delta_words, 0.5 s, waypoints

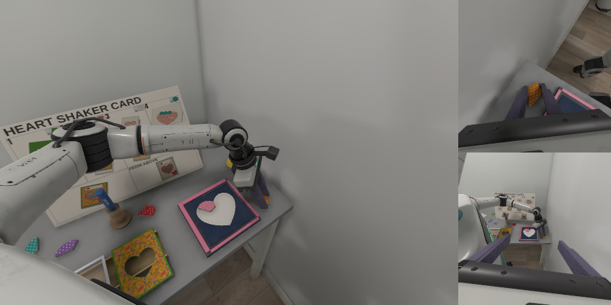R 225 98 18, -45 59 67, 87 10 48, 128. L 110 537 348, 39 91 -10, -25 0 -97, 35. Base. Head 22 44. Camera 552, 0 69 72, 100 0 0

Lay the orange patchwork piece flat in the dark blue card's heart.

R right 1 near 1 L up 10 near 2 tipaway 0 close 1 B500500500
